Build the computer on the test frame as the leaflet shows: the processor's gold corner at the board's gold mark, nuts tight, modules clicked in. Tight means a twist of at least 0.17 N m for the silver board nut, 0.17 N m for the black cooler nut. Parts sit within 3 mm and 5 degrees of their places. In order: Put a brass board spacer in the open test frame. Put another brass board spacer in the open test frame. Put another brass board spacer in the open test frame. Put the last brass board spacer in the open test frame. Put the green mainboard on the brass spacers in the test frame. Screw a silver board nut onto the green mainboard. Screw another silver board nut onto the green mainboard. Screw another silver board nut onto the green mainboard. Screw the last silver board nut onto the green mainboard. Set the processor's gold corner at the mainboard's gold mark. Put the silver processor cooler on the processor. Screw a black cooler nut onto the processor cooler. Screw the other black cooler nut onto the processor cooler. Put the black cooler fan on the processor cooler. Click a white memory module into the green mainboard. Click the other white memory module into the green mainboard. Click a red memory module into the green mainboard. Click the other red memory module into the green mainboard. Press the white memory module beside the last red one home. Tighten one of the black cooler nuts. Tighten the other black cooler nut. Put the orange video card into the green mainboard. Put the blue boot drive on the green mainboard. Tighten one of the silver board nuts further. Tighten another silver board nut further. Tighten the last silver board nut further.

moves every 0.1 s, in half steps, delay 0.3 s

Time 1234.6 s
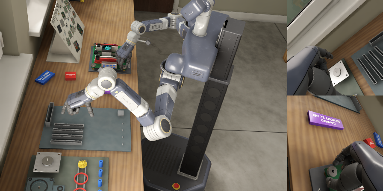C542 R510817664500600500437500422017t515524625i515569625m507544574r490540566l479539560e582775736 L464764506499600499600501500072t515513623i515394623m506457574r490460566l479461559e547764495

Rt500500499i500495500
Ri500495500
Rt500504499i500498499
Rt501512498i501492498m500500499r500500499l500500499
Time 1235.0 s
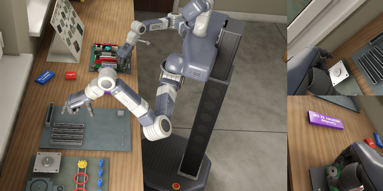C542 R510817664500600500437500422011t515528625i515563626m507544574r490540566l479539560e582775736 L465764507499600499600501500072t515513623i515394623m506457574r490460566l479461559e547764495

Rt501518495i502487495m500500497r500500497l500500497
Rt502520494i503484494l501500497
Rm500500497r500500497
Rm500500497r500500497l501501498
Rm500500497l501500498
Rm500500497r500500497l500500498
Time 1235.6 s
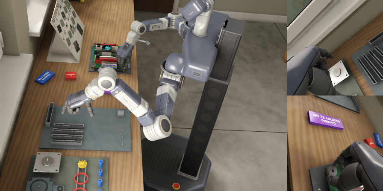C542 R510817664500600500437500422008t515530624i516562625m507544571r490540563l479539557e582775736 L465764507499600499600501500072t515513623i515394623m506457574r490460566l479461559e547764495

Rm500500497r500500497l500500498
hold
Rm500500497r500501497l500501498
hold
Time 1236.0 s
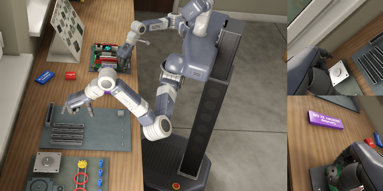C542 R510817664500600500437500422008t515530624i516562625m507544568r490540560l479540554e582775736 L465764507499600499600501500072t515513623i515394623m506457574r490460566l479461559e547764495

Rm500500497l500501498
hold
Rm500501498r500501499l500501499
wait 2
Rt501511497i501490497m500499501r500499501l500499501
Rt500497500i500503500m500499503r500499502l500499502
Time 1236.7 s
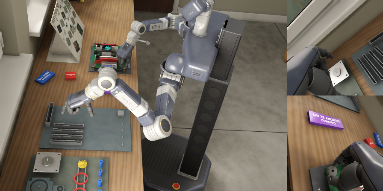C542 R510817664500600500437500422008t515530624i516562625m507545563r490542556l478542551e582775736 L465764507499600499600501500072t515513623i515394623m506457574r490460566l479461559e547764495

Rt499495500i502505500r500499503
Rt494497500i506503500m500500503r500500503l501500502
Rt489502500i511499500m500500502l501500502
Rt486506500i512494500m500500502r500500502
Rt490508500i509493500m500500502
Rt499510500i502491499r500499502l500500501
